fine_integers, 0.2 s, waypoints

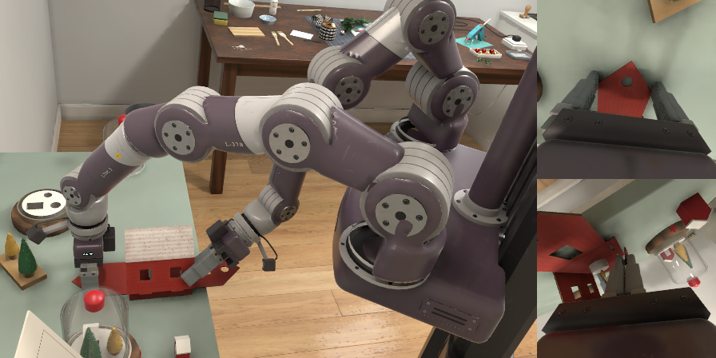R 388 127 51, 49 64 -59, -55 75 36, 6. L 566 191 12, 0 0 -100, 58 -81 0, 86. Base. Camera 77 770 800, 23 -79 -57, -92 -37 15
38764,12685,5113,-5239,22499,7494,602,56567,19126,1202,29894,9651,11,8573,0,0,0

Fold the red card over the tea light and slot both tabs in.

38755,12627,3828,-6432,22079,4701,527,56451,19113,880,29875,9752,64,7571,-15,65,-4
